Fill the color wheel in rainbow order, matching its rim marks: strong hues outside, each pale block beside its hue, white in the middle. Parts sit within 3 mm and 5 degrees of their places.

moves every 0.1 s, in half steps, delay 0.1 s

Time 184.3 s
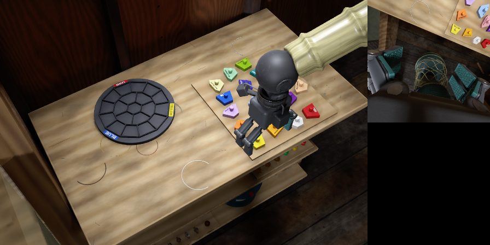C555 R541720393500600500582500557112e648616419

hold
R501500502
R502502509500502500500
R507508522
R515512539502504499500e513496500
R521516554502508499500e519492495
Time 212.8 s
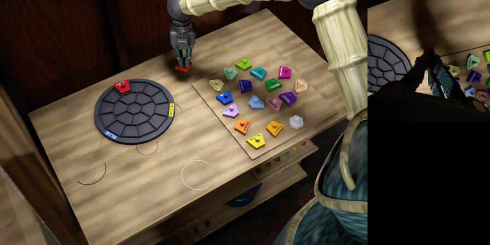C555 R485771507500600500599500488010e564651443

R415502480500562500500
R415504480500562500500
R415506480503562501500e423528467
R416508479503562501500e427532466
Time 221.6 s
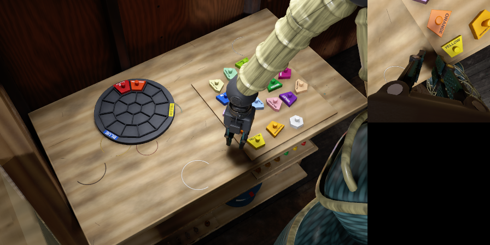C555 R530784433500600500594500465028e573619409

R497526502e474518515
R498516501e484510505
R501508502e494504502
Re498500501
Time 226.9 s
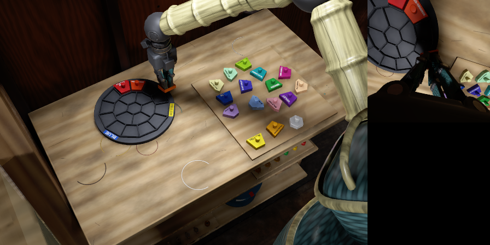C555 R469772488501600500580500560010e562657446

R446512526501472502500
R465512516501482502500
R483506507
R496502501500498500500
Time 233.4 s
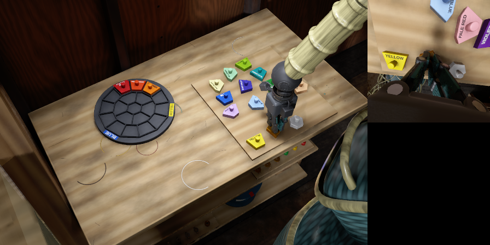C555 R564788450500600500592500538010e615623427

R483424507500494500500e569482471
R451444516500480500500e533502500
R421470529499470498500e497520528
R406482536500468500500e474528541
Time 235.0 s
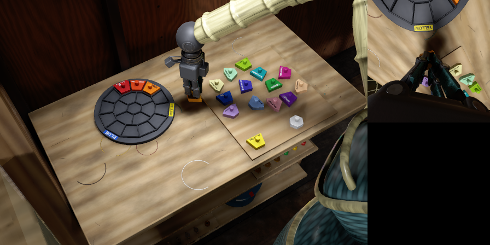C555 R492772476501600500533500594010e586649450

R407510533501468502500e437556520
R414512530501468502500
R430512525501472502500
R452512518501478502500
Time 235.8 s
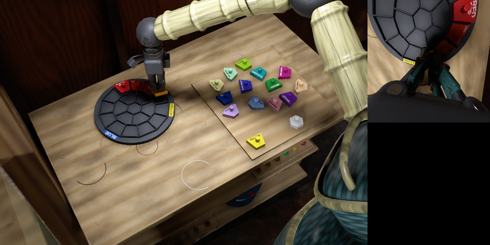C555 R467775485500600499500501600010e570664455

hold
R501520502502514499500
R501542502502526499500
R497546499500518500500
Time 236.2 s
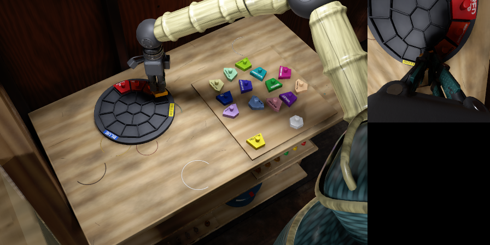C555 R467780485500600500510500599010e567665454

R500536500e494518509
R502524499e498514508
R502514499e498508504
R499506498e501504502
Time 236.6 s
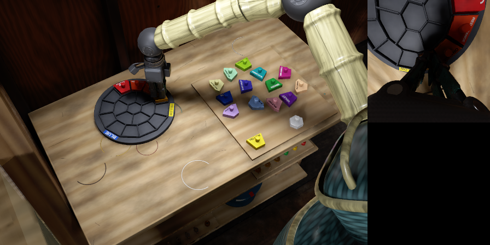C555 R467786485500600500513500599010e566668455

hold
R500500500
hold
R500500500500500500512
hold
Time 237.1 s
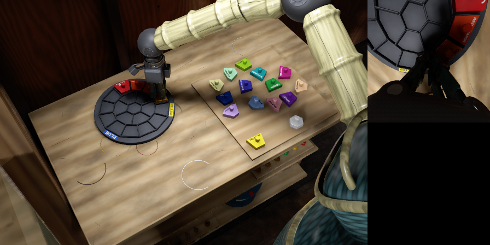C555 R467786485500600500513500599010e566668456

hold
hold
R500494500
R500466500
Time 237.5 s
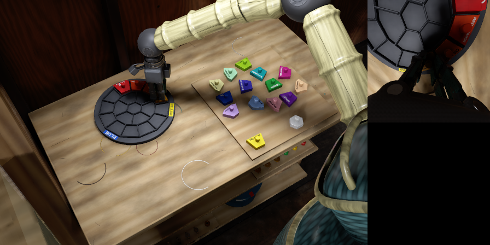C555 R467786485500600500513500599022e566668456

R505440497500500500506
R532444479501492502500
R563468461500482500500e565456497
R583484452500480500500e579458500
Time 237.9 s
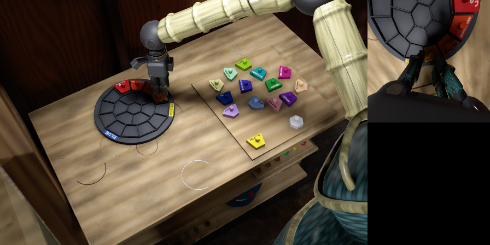C555 R474776481500600500506500600028e575659454

R590488448500480500500e584460500
R592490444499478498500e583462498
R594492443499478498500e580466495
R593496445499478498500e582472494
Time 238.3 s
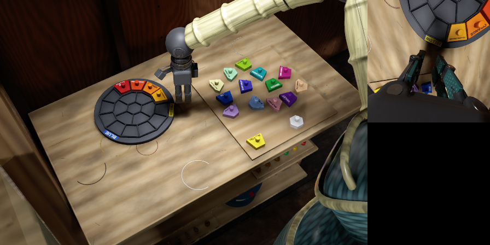C555 R494774469499600501490499600028e594650453

R593496445499478498500e582476494
R592498444499478498500e581480492
R594500443499480498500e583482491
R595502444499480498500e584486490
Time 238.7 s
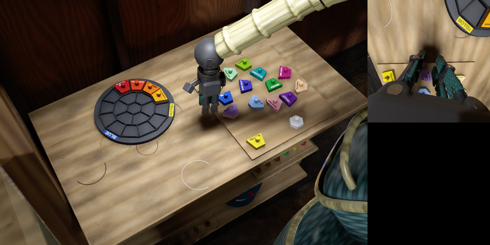C555 R515773457499600501474499597028e612645451

R593502445499478498500e583490488
R593504445499478498500e583494488
R593506445499478498500e580496488
R586508448499478498500e574502489
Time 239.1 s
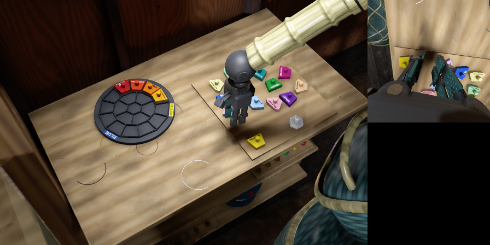C555 R535774445499600501459499591028e631643448

R574510456499480498500e565506490
R554512466499484498500e546508494
R536510478499488498500e528506498
R518506488e512504499
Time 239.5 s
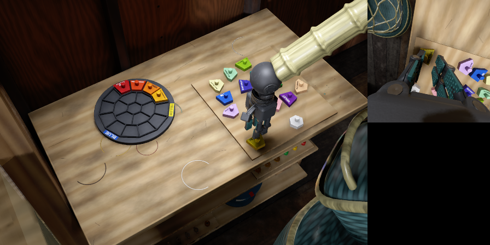C555 R548777437499600500447499585028e642645447

R505502497
hold
hold
R500522500
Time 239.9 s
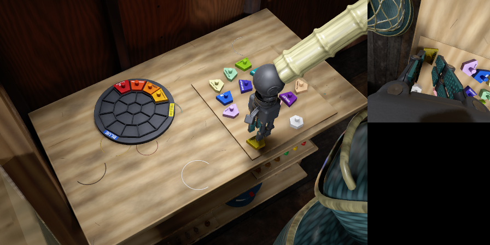C555 R549777437500600500447500585028e642645447

R499544503
R498546501e470516520
R500536500e478514517
R502524499e483508511
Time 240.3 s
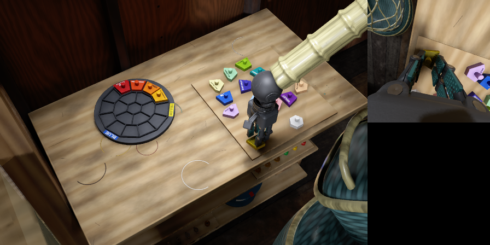C555 R549786437500600500447500585028e636648451

R500514500e489504505
Re497502502
R499500498
hold
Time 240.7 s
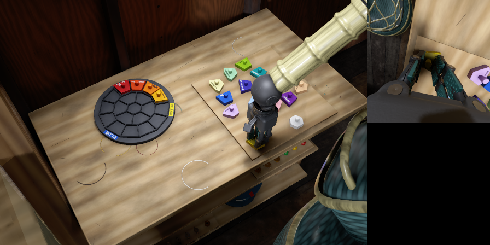C555 R549788437500600500447500585028e635648451

hold
hold
hold
R500500500500500500472
hold
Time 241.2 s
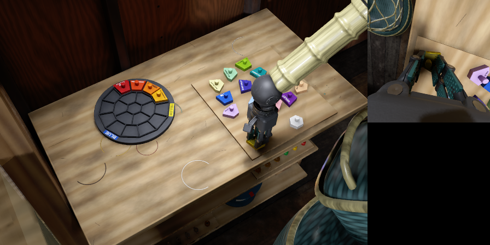C555 R549788437500600500447500585027e635648451

hold
hold
hold
hold
R500478500
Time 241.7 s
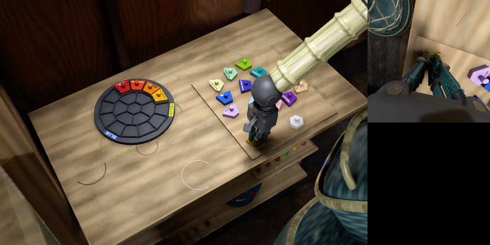C555 R549788437500600500447500585010e635648451

R500438500e543482474
R486426504500506500500e533478471
R464446514500520500500e491478482
R443470526499534498500e452478493
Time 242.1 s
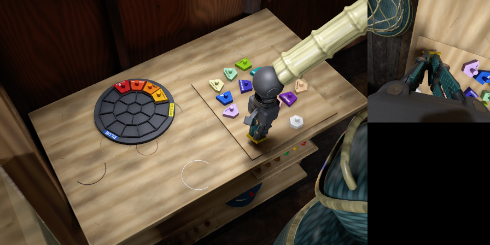C555 R547776438499600500450500587010e639644446

R433482530499548498500e430478496
R429486530502556499500e423478493
R428490533503558501500e422480491
R428492533501556502500e421482490
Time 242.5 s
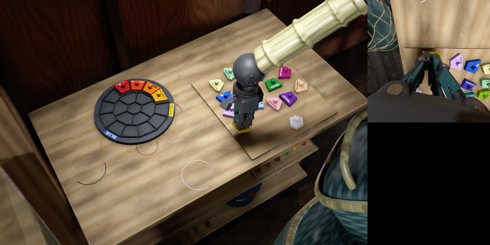C555 R532772445501600500486500599010e623639445

R427494531501556502500e421484490
R427496531501558502500
R427498534500558500500
R428498533500558500500
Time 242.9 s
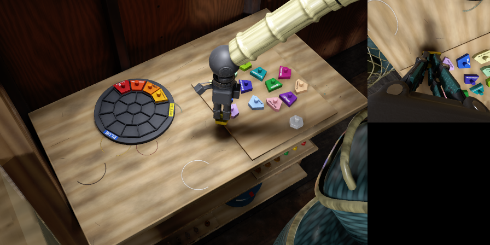C555 R516771452500600500529500596010e605636443

R427498531501558502500
R427500531501556502500e424502486
R427502531501556502500e425506488
R428504533503558501500e422508484
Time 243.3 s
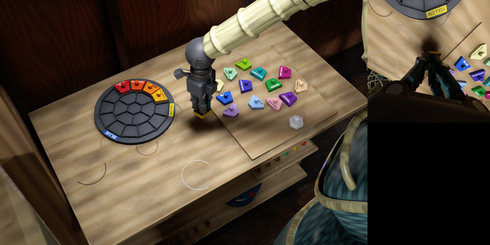C555 R500771459500600499567500574010e587637439

R428504533503558501500e421510483
R427504531501556502500
R427506531500558500500
R432510531500554500500
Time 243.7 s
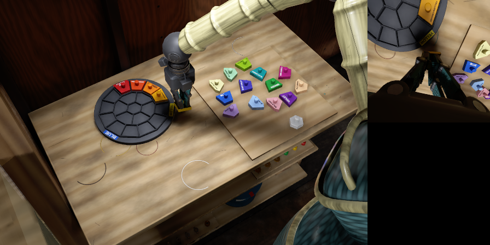C555 R484772466500600500593500537010e569640435

R438512526501548502500
R451510523503538501500
R467510515503526501500
R479506509501514502500
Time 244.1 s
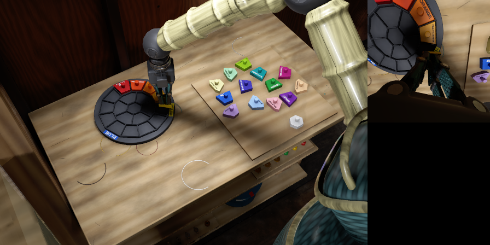C555 R471775472501600500600499505010e557644432

Re499508506
hold
R502500499500500500500
hold
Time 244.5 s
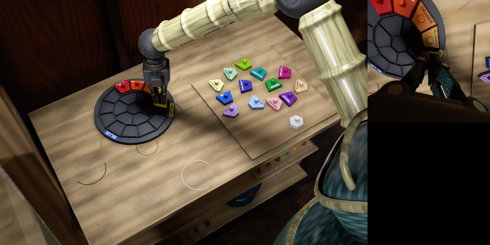C555 R469775473500600500600500501010e557645433

R500512500500502500500
R502534499500508500500
R502548499500508500500
R499544498
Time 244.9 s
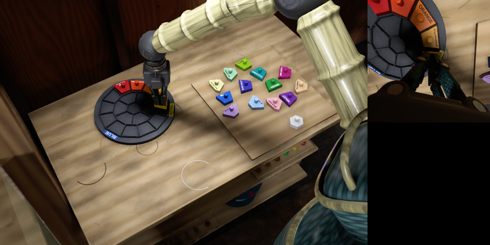C555 R470780473500600500600500497010e554648433

R499530498
R500518500
R500510500
hold
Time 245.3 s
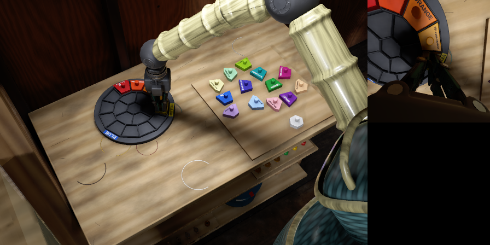C555 R469786473500600500600500497010e552650434

hold
R500464500e517484496
R500430500e528466488
R502438499e521472488
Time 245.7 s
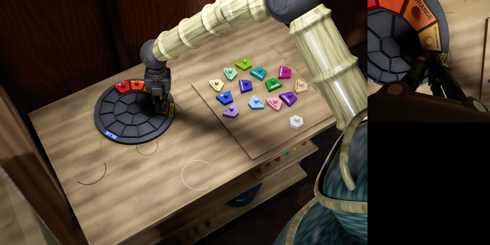C555 R469781473500600500600500497010e555647433

R501474497e507490496
R498498501
hold
hold
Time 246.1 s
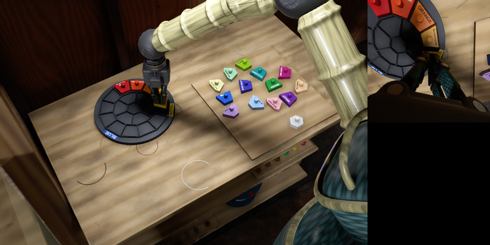C555 R469776473500600500600500497010e556645432

hold
R499522498
R501544497
R499546498
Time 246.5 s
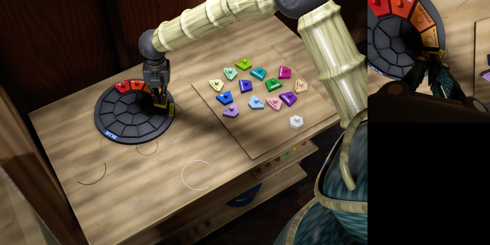C555 R469779472500600500600500497010e554647433

R499534498
R502524499
R500516500
hold
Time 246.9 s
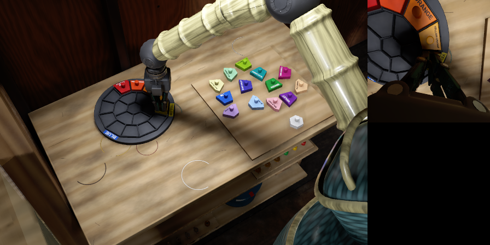C555 R470786473500600500600500497010e552650434

hold
R500504500500500500512
hold
hold
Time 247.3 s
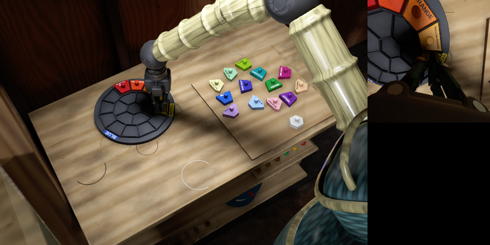C555 R469787473500600500600500497021e552650434

hold
R501492497
R500466500e515484497
R505440504500498500506e528472496
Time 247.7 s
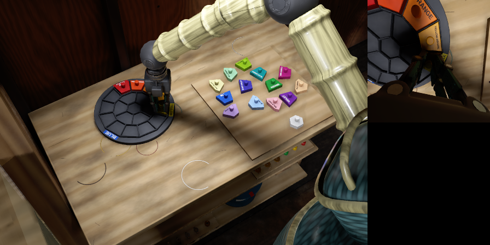C555 R469786472500600500600500497022e553649434

R530444521500488500500e548474507
R559468538500474500500e565484526
R577484552500460500500e582494544
R584488555499452498500e591502550
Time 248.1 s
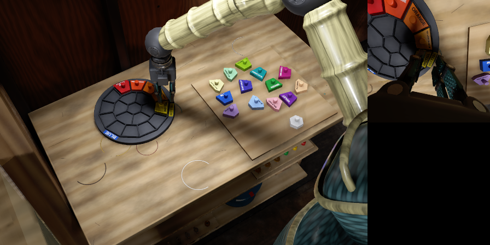C555 R478776479500600500599500511028e567645439

R585492556499448498500
R585494559500446500500
R588496557500446500500
R587494555500448500500e597520541
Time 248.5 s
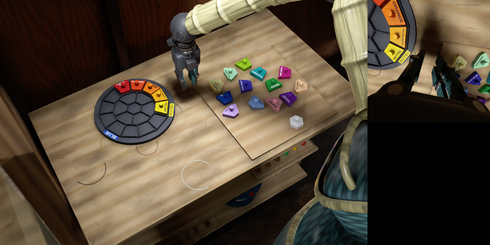C555 R497774491500600500587500549028e588647449

R585496556500448500500e597526539
R586500558500446500500e591528533
R585500556502446499500e589530530
R585500556502448499500e587532526
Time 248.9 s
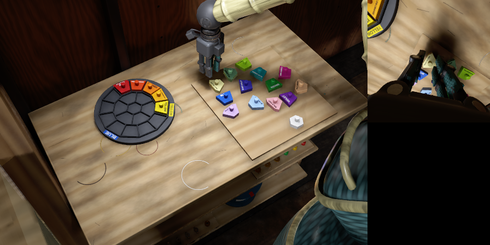C555 R517774504499600500560501580028e609653457

R585504556499448498500e585536523
R584506555499446498500e581538521
R577508552502452499500e572534515
R568510544502460499500e560532511
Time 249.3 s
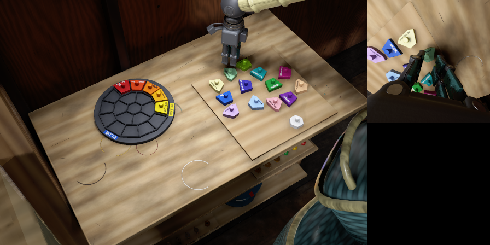C555 R535775516500600499525501597028e627661461

R551510533500470500500
R532510522500480500500
R517506511
R503500501502498499500
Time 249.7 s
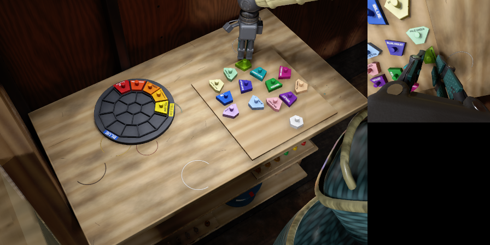C555 R545777523500600499504501600028e634666463

hold
R499498498
R500504500
R499522498
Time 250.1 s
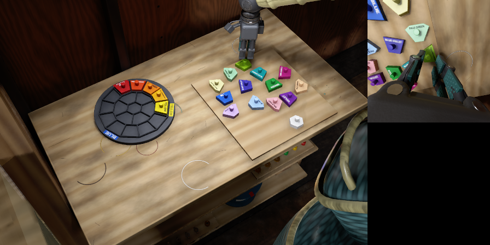C555 R546777523500600500504500600028e634666463

R498540497
R497542499
R499536498
R499522498
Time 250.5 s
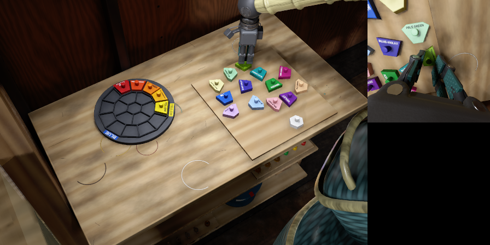C555 R545785523500600500505500600028e631668465

R499512498
R500506500
hold
hold
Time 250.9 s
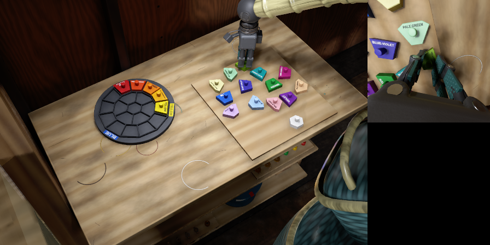C555 R545788523500600500504500600028e631669465

hold
hold
R499498498500500500472
hold
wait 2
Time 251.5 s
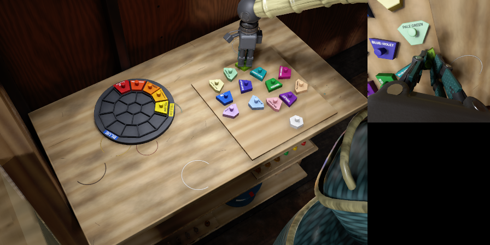C555 R545788523500600500505500600010e631669465

R500492500e506502501
R500458500e514490493
R498426497500502500500e515472483
R479432483500514500500e495464482
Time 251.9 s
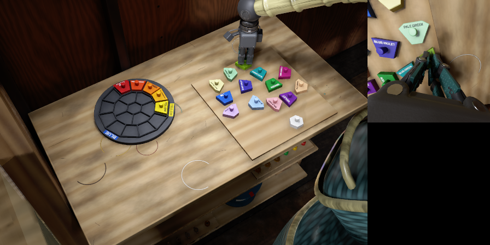C555 R545782523500600500505500600010e634666463

R459458467500530500500e468464485
R446480459499546498500e451462484
R441486455499556498500e440460482
R439486451500560500500e435458478
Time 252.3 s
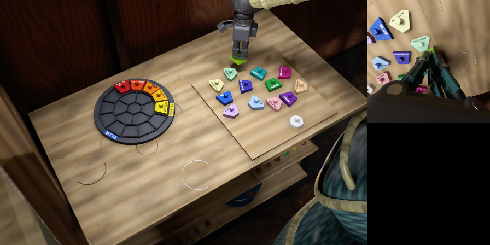C555 R536774516500600500531500595010e624658460

R439488452500562500500e434458476
R440492453500562500500e431462476
R439494452500562500500e429464473
R439496452500562500500e427466469
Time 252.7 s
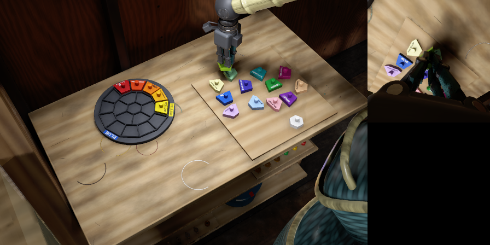C555 R523772506500600500571500570010e608649454

R439494452500562500500e425466466
R439496452500562500500e424468464
R440498453500562500500e423472460
R440498453500562500500e424474457
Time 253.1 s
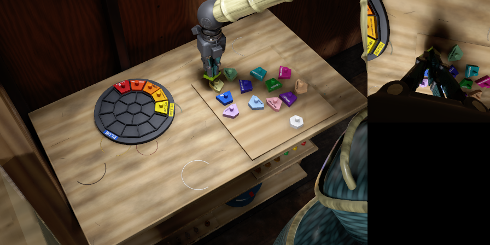C555 R509771495500600500595500530010e591642445

R439498452500562500500e421476454
R439498452501562502500e420478452
R440500453500562500500e422484451
R440502453500562500500e423488448
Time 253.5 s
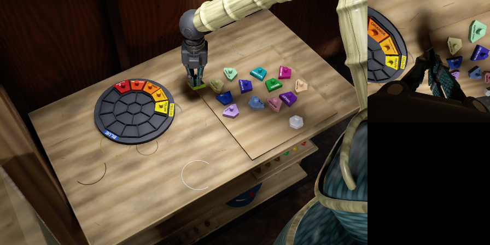C555 R496771484500600500598500482010e573637435

R439504452500562500500e423490445
R439502452500562500500e424492443
R440504453501562502500e425496441
R439506454501562502500e427500440
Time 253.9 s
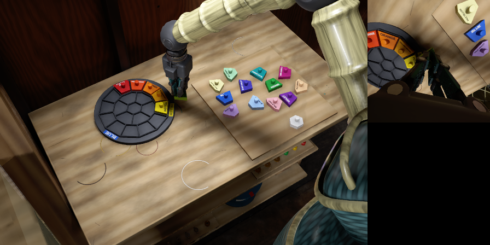C555 R483772474500600500579500439010e556636422

R440508453500560500500e427504440
R445510457500554500500e435508445
R451510463500548500500e445510453
R465508473500534500500
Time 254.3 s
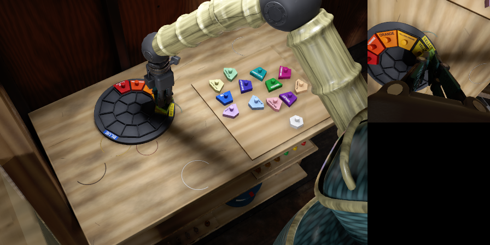C555 R470774464500600500546500411010e541637410

R478506481500522500500
R489504491
hold
hold
